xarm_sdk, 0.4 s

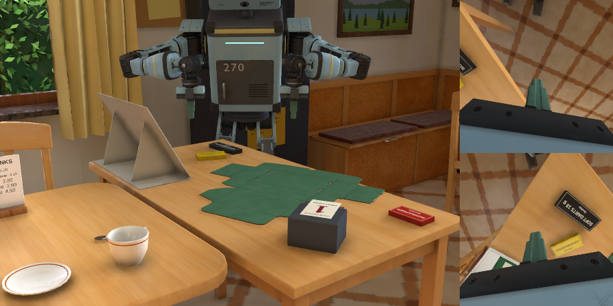R 425 -211 144, 0 0 -100, 1 100 0, 0. L 422 207 144, 0 -1 -100, 1 100 -1, 0. Base. Camera 2499 76 541, -96 -6 -26, -6 100 -1
right.set_servo_cartesian([424.7, -211.2, 144.3, 179.9, -0.1, 179.6])
right.set_gripper_position(0)
left.set_servo_cartesian([421.7, 206.6, 144.0, -179.5, 0.2, 179.7])
left.set_gripper_position(0)
base.move(0.0, 0.0, 0.0)

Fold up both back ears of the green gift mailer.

right.set_servo_cartesian([425.2, -211.4, 144.0, 179.9, -0.2, 179.6])
left.set_servo_cartesian([422.1, 206.4, 143.8, -179.5, 0.2, 179.7])
left.set_gripper_position(4)
base.move(19.1, 58.6, -5.6)
